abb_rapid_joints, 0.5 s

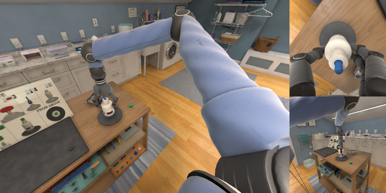R joints 107 24 -108 104 -75 13 107, 736 -35 895, -1 1 -100, 46 89 1, 65, tips 0 -45 176, 15 43 178, -15 43 178. Torso joints 605. Camera 135 -40 1430, 69 -32 -65, -42 -91 0
MoveAbsJ [107.0,23.5,-108.4,104.0,-74.6,12.8,107.4], vmax, fine, tool0;
g_MoveTo 65.3;
Set_thumb [0.0,-44.8,176.3];
Set_index [15.2,43.3,177.8];
Set_middle [-15.2,42.7,177.8];
Set_torso [604.6];

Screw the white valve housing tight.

MoveAbsJ [109.3,22.7,-111.9,104.7,-71.1,13.7,142.6], vmax, fine, tool0;
g_MoveTo 50.8;
Set_thumb [0.0,-11.6,167.2];
Set_index [15.2,17.6,172.6];
Set_middle [-15.2,18.0,172.7];
